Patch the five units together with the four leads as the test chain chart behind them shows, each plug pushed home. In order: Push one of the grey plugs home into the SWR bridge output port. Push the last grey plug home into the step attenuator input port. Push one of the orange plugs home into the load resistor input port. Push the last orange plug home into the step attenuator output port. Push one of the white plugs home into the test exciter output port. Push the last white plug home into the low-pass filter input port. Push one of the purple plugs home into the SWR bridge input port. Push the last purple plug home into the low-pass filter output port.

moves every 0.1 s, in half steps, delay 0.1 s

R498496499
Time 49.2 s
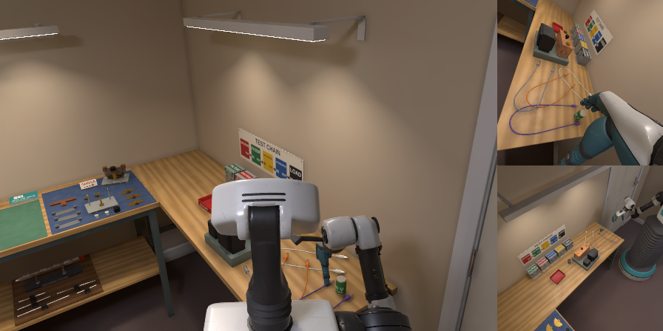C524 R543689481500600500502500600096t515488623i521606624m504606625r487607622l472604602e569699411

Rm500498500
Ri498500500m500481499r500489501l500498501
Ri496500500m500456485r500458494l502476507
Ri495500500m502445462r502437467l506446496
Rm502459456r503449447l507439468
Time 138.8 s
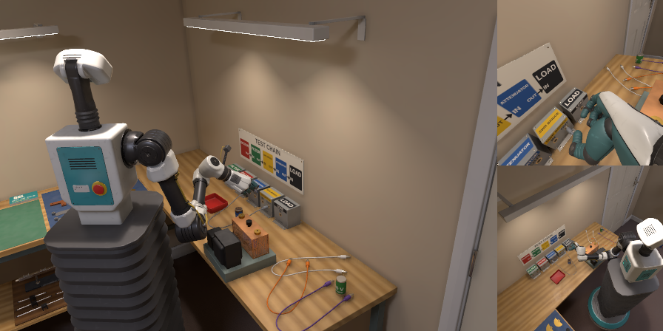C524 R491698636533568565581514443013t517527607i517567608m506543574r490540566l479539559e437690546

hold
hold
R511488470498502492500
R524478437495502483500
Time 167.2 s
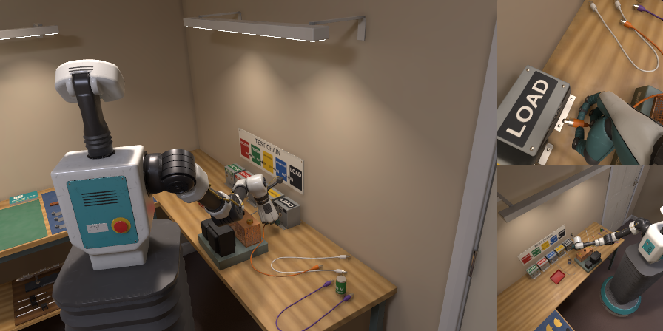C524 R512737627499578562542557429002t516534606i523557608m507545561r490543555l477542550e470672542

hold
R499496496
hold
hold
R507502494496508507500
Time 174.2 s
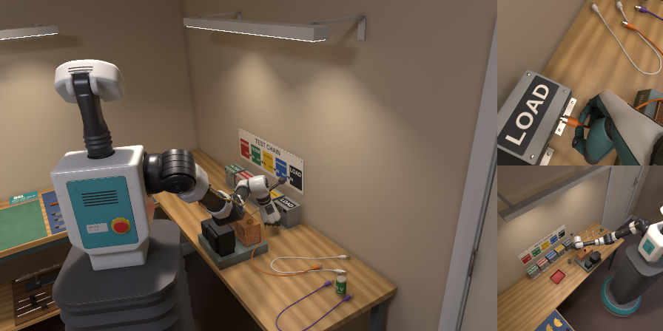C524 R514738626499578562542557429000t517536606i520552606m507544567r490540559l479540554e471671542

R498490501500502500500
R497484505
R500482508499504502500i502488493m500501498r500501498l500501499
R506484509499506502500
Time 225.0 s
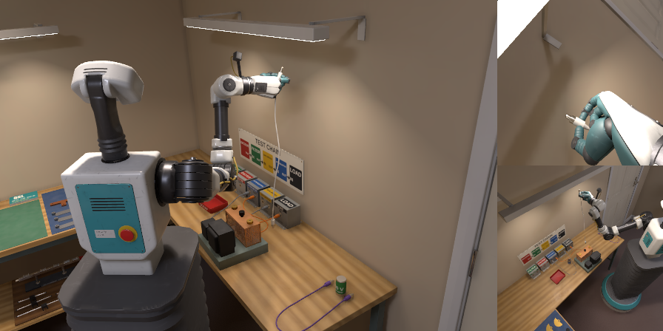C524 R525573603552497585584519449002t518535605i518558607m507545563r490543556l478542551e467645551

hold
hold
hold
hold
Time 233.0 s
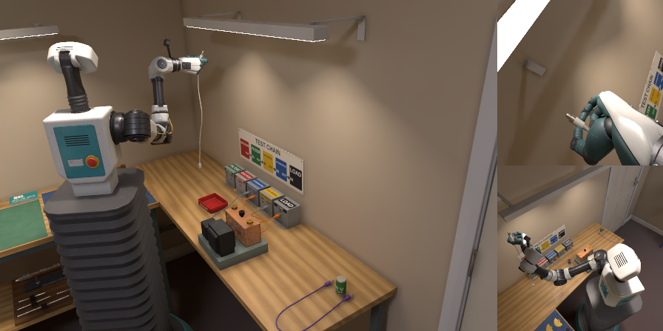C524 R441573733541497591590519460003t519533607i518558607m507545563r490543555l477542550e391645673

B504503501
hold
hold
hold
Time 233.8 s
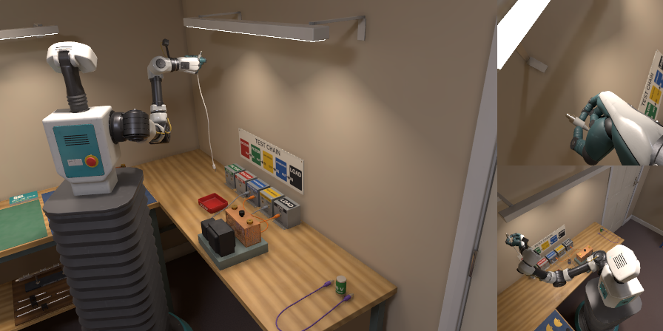C524 R440573735541497591590519460003t519533606i518558607m507545563r490543555l477542550e389645675

hold
hold
R497496497
hold
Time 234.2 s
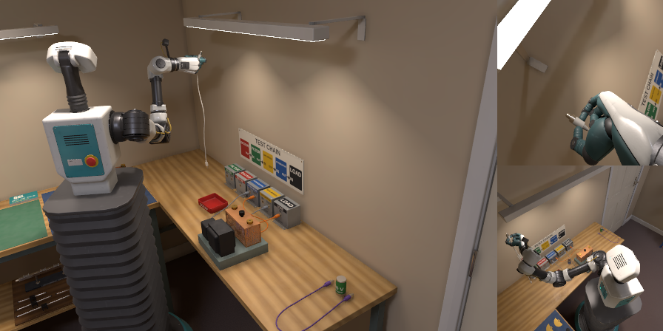C524 R440573735541497591590519460003t519533606i518558607m507545563r490543555l477542550e389645675

hold
R491530498495500504500
R487566497488500509500
R480594495483498513500
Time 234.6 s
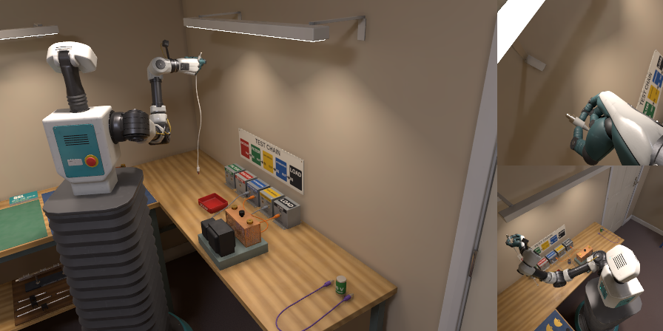C524 R439577735541500591590519460003t519533606i518558607m507545563r490543555l477542550e389646675

R477600490481498515500
R474602486481500515500
R472602481482500517500
R471602477482500517500t501509495i502492496
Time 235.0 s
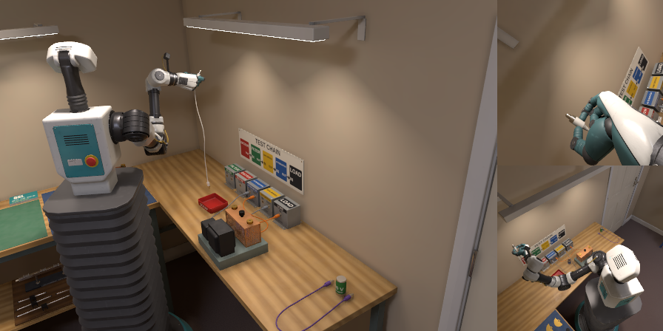C524 R435598733539515591588523458003t519533606i518558607m507545563r490543555l477542550e385656669

R472600472482500517500t500508496i501493497
R471600471480500518500t500506497i501495498
R473600468481500520500t501506497i501494497
R475602468480500518500
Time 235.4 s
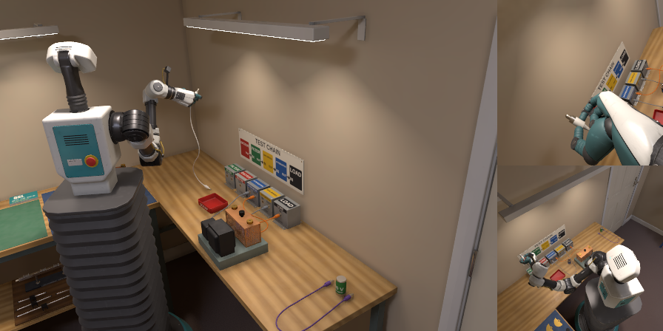C524 R430620728536531588585528455003t518534606i518558608m507545563r490543555l477542550e380666661

R481600468479502516500
R487602468477502515500
R496602470476502513500
R508602475475504509500
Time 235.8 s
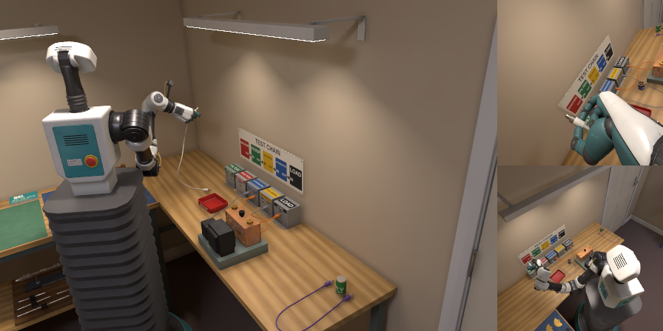C524 R427639723533545583582530451003t518534606i519558608m507545563r490543555l477542550e377674651

R521600480474504505500
R535596484473504501500
R544594486475504499500
R548594485475506499500
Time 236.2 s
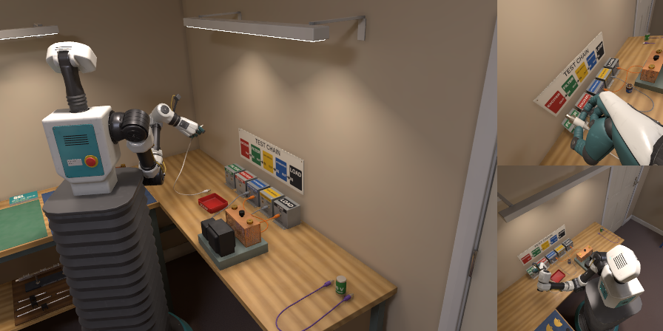C524 R432662718533562571579523443003t518534606i519558608m507545563r490543555l477542550e383681643

R545594482475506501500
R542596478476506502500
R539596475476506504500
R536594472477508506500
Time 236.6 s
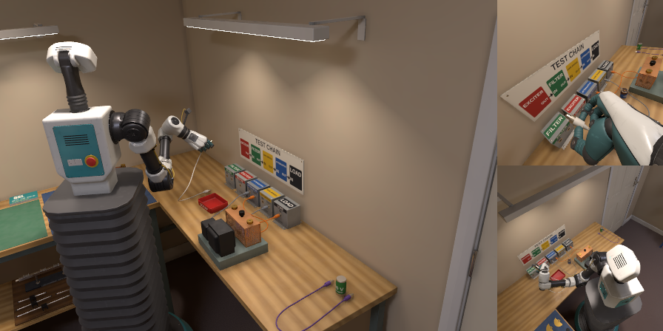C524 R441682714536573559577513437003t518534606i519558608m507545563r490543555l477542550e393685635

R535596470477508508500
R537596469478510510500
R542596470478512512500t501507497i501492496
R546594471481514513500t501509496i501491495
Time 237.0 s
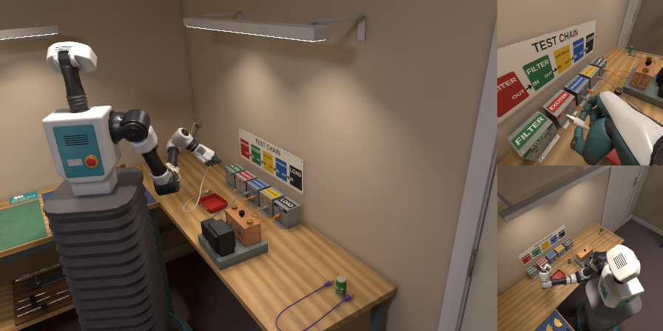C524 R449702708534582545572508431003t518534606i519558608m507545563r490543555l477542550e401686630

R547594473484514517500t501510495i501490494
R548592479489516520500t501512494i502488493
R548588485494518522500t502513493i503487493
R543578490498518521500t502514493
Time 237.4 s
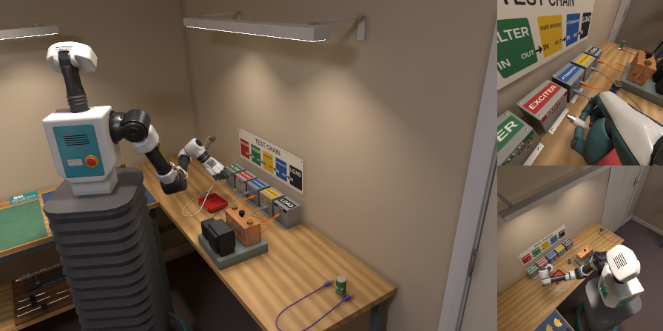C524 R459722703528590533563508423002t518534606i518558607m507545563r490543555l477542550e408685630

R536566494501516520500
R528550497505516517500i503487492
R520536499506514515500
R510520497505508509500
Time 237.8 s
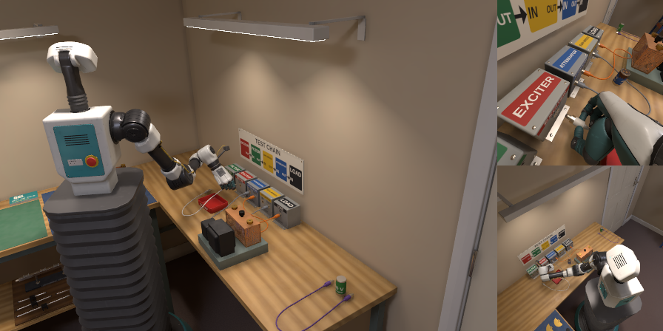C524 R466735702520593531552517416002t518534606i518558607m507545563r490543555l477542550e414681633

Rt501512494i502489493
Rt501507497i501493496
Rt501505498i501495498
hold
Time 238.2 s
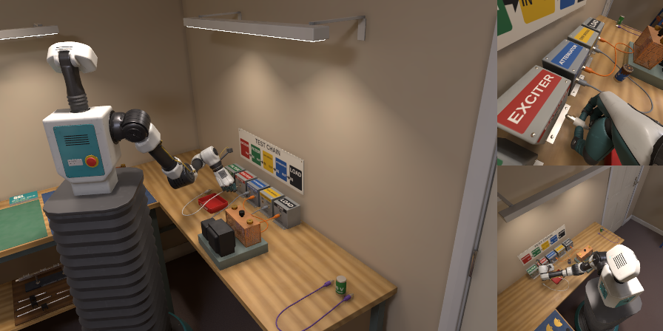C524 R466738702518593532550519416002t518534606i518558607m507545563r490543555l477542550e416680634

Ri501494497
R500496500
R501496502
hold
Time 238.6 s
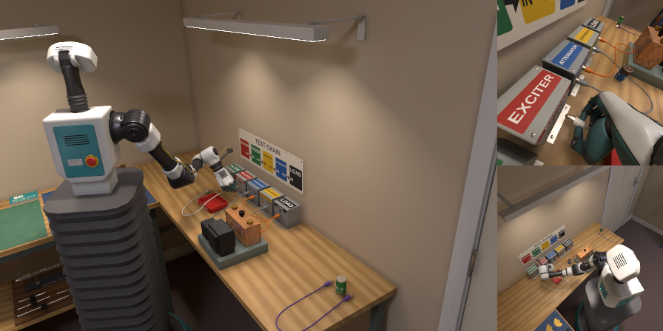C524 R466738702518593532550519416003t518534606i518558608m507545563r490543555l477542550e416680634

hold
hold
R505496503500490500500
R510496508498480501500
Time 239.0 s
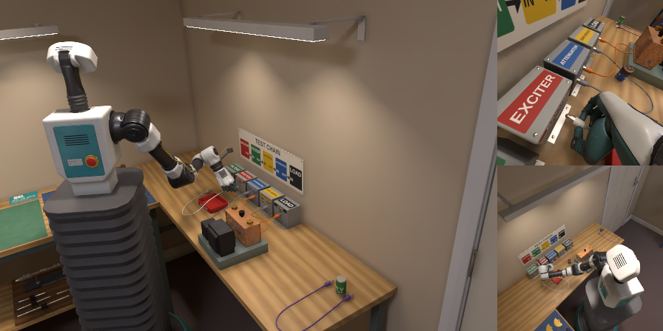C524 R467738703517593532550519416003t518534606i518558608m507545563r490543555l477542550e416680635

R512496507500482500500
R507496504
R504496501
R502496501
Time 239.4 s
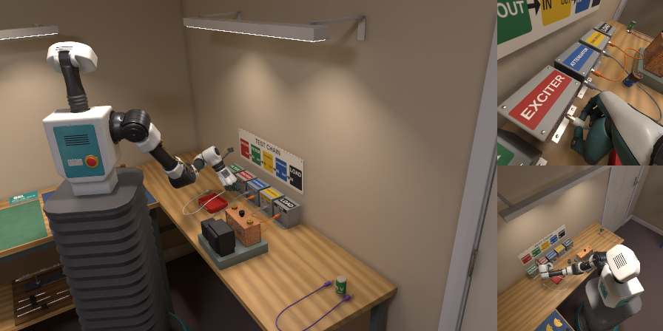C524 R469738704514593533558519421003t518534606i518558608m507545563r490543555l477542550e417680634

R502496501
R503496503
R505496503
R504496501
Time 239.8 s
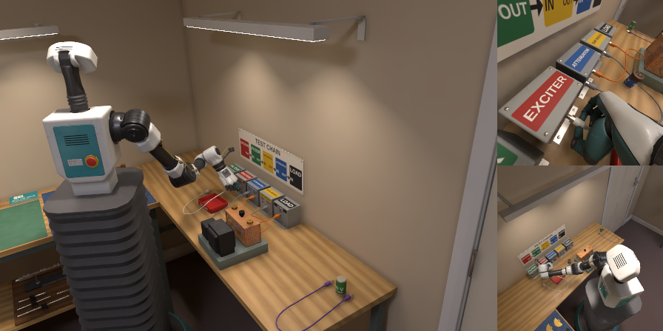C524 R470738705514593533558519421003t518534606i518558608m507545563r490543555l477542550e417679635

R502496501500500500500t501506497i502493496
R502496501t501508496i502491495
Rt501509496i502490495
Rt502511495i502489494
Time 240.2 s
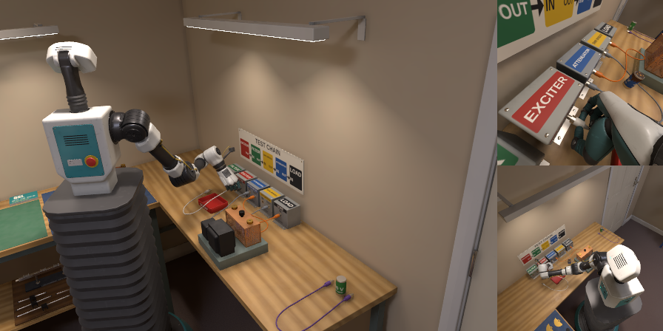C524 R470738705514593533558519421002t518534606i519558607m507545563r490543555l477542550e417679635

Rt502512494i502487493
R502494501500502500500t503519489i503481487r500500501l501500501
R505492505500504500500t503523486i503478484
R506492507500506500500t504524485i504477483
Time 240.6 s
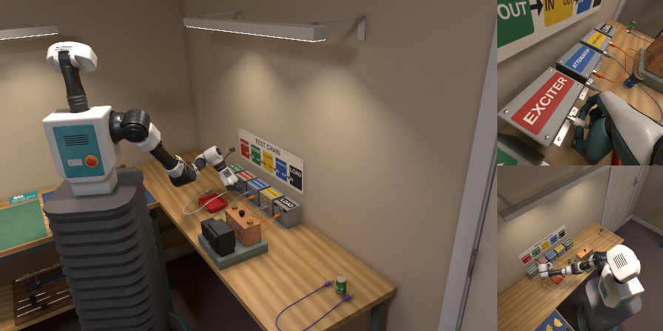C524 R471738705514593533557519420001t518535605i520558607m507545563r490543556l478542551e418679636

R508492508500506500500
R508492508500506500500r500500499
R513492509
R513492509500502500500
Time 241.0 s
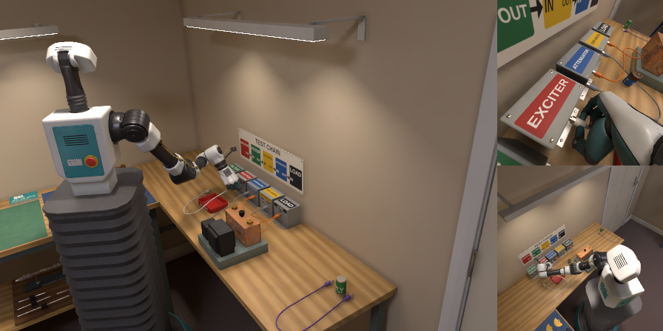C524 R471737706515594532554519418001t517535605i518558607m507545563r490543556l478542551e418677638

R509492510
R506492509502498499500
R504492507
hold
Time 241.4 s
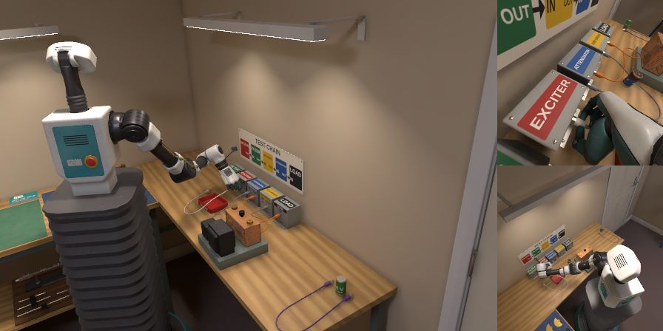C524 R472737706515594532554519418001t517535605i518558607m507545563r490543556l478542551e418676640

hold
R501494502501494498500
R499496496501490498500t504518490i504481489
Rt501507497i501493497
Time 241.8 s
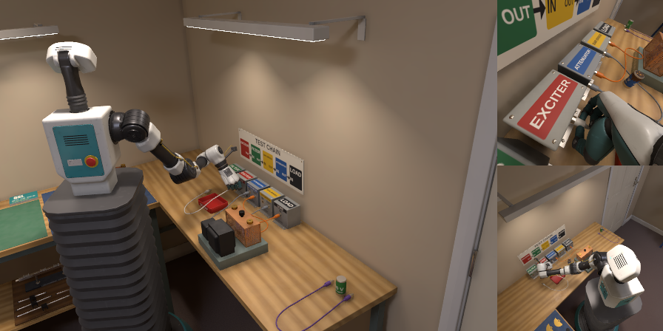C524 R472737706515594532555520419001t517535605i518558607m507545563r490543556l478542551e418677639

Rt499499500i500501500
R498496499500498500500t500497501i500503500
R498496499t500495501i500504499
Rt500494500i499505499m500499505r500498503l500499501
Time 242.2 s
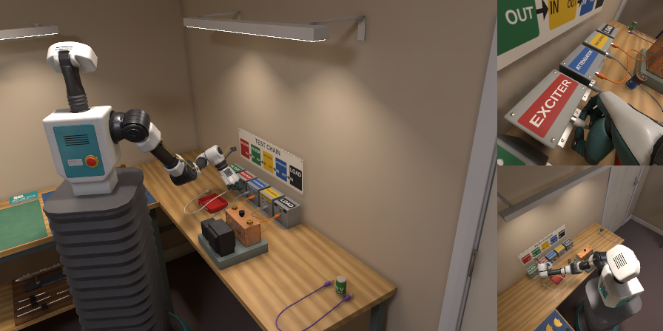C524 R472737706514593533558520421005t517533606i518561608m507545563r490543556l478542551e418678637

Rt500496500i499505500m500499506r500497504l501498505
Rt500499500i499502501m500500506r500499505l500499504
R497496497m500500506r500499503l500499503
R490496494500506500500m500500505r500500502l500500502
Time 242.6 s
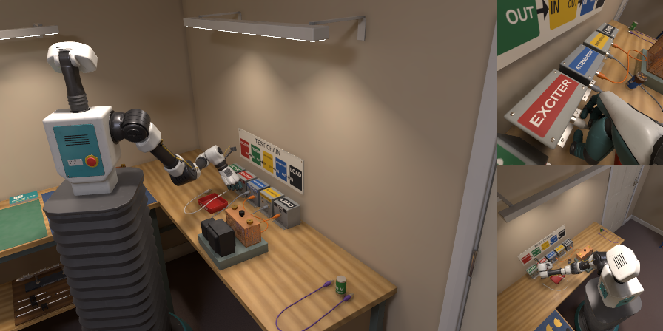C524 R472737706514593533558520421011t517528606i517565608m507544569r490541561l478540555e418678637

R483496490499510498500r500500502
R476496488499514498500m500500502r500500502l501500502
R476496488500514500500r500500502
R483496492r500500502l501500502
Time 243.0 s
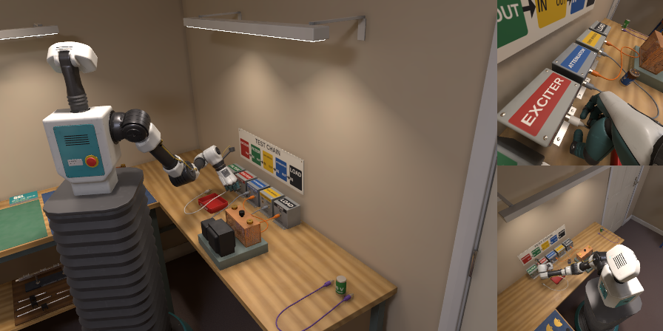C524 R469737704517593532552519417011t517529606i517565608m507544574r490541563l478540557e417679636

Rr500500502
Rr500500502
Rl500500501
hold
hold
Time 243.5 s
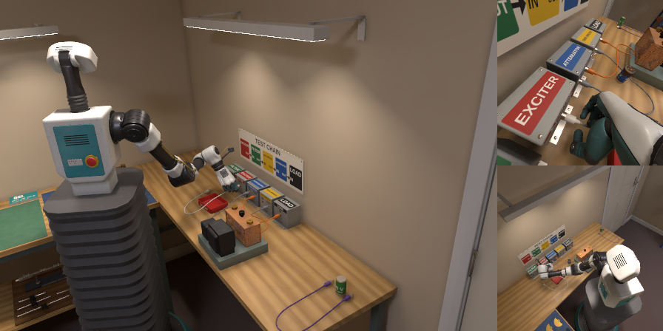C524 R468737704517593532550519416010t517529606i517565608m507544574r490541566l479539559e416679636

R502494499
R504494499t501505500i501495500
hold
Ri501494500
Rt500502500i501494500
